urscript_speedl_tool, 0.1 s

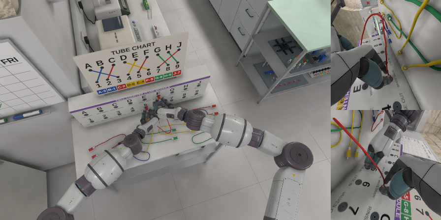R -28 958 526, -30 34 89, -95 -4 -31, 3, tips 22 41 153, 24 74 154, 9 55 91. L -103 1051 502, -25 35 90, -96 6 -29, 3, tips 22 -41 153, 24 -75 155, 9 -54 91. Base. Camera 2002, 0 90 44, 100 0 0

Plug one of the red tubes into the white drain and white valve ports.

speedl(in_tool([-0.071, 0.024, -0.137, 0.00, 0.09, 0.03]), a=5) # right
rq_move(236) # right
set_thumb([0.000, 0.000, 0.000]) # right
set_index([0.000, 0.000, 0.000]) # right
set_middle([0.000, 0.000, 0.000]) # right
speedl(in_tool([-0.115, 0.034, -0.156, 0.00, 0.06, -0.03]), a=5) # left
rq_move(235) # left
set_thumb([0.000, 0.000, 0.000]) # left
set_index([0.005, 0.015, -0.007]) # left
set_middle([0.000, 0.000, 0.000]) # left
set_base([0.000, 0.000, 0.00])
